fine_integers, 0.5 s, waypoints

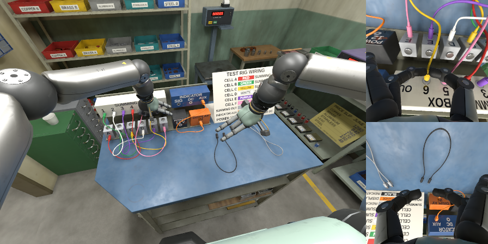R 491 -336 1037, 20 4 -98, -19 98 1, 21, tips 0 -20 129, 23 102 129, 0 18 131, -23 101 131. L 712 42 990, 34 0 -94, -2 100 -1, 2, tips 0 13 127, 23 -101 131, 0 -7 128, -23 -102 130. Base. Camera 135 -17 1515, 68 -13 -73, -19 -98 0
49129,-33607,103723,-2732,29249,375,2056,0,-2018,12904,2303,10234,12948,0,1809,13104,-2303,10075,13090,71160,4162,98952,-290,27981,-108,201,0,1254,12748,2303,-10084,13056,0,-717,12761,-2303,-10163,13014,0,0,0

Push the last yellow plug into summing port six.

49121,-33615,103724,-2732,29247,377,2071,0,-2069,12960,2303,10286,12925,0,1820,13096,-2303,10232,12916,72330,4130,98864,-292,27980,-119,689,0,1313,12849,2303,-10234,12879,0,-1152,13033,-2303,-10175,12996,-10,-5,-3
